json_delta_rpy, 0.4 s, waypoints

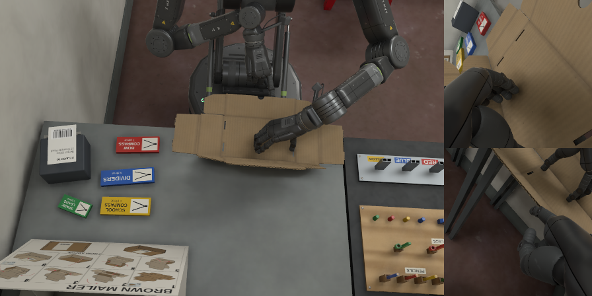R 284 16 736, 4 1 -100, 96 29 4, 0, tips 26 83 88, 26 140 101, 6 40 64, -9 38 59, -21 37 54. L 522 59 765, 25 -5 -97, 6 100 -4, 85, tips 13 3 125, 20 -97 125, 4 -96 126, -12 -98 122, -28 -97 106. Base. Camera 1062 -107 1920, -41 1 -91, -4 100 3

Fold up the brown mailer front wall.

{"right": {"position": {"x": 34.9, "y": -0.1, "z": 44.5}, "rotation": {"roll": 0.7, "pitch": -1.7, "yaw": 0.1}, "thumb": {"thumb_x": -0.1, "thumb_y": 0.0, "thumb_z": 0.1}, "index": {"index_x": 1.2, "index_y": 8.2, "index_z": -10.0}, "middle": {"middle_x": 0.0, "middle_y": -1.0, "middle_z": 0.8}, "ring": {"ring_x": -0.1, "ring_y": 0.0, "ring_z": 0.1}, "little": {"little_x": 0.6, "little_y": -0.4, "little_z": 0.8}}, "left": {"position": {"x": -0.4, "y": 0.8, "z": -10.5}, "rotation": {"roll": 0.9, "pitch": 0.6, "yaw": 0.3}, "grip": 0.72, "thumb": {"thumb_x": 1.1, "thumb_y": -4.1, "thumb_z": 0.9}, "index": {"index_x": 1.1, "index_y": 3.1, "index_z": 0.8}, "middle": {"middle_x": 0.0, "middle_y": 1.1, "middle_z": 0.0}, "ring": {"ring_x": 0.0, "ring_y": 0.2, "ring_z": 0.0}, "little": {"little_x": -0.3, "little_y": -1.4, "little_z": -0.7}}, "base": {"forward": 0.0, "left": 0.1, "turn_left": 0.0}}
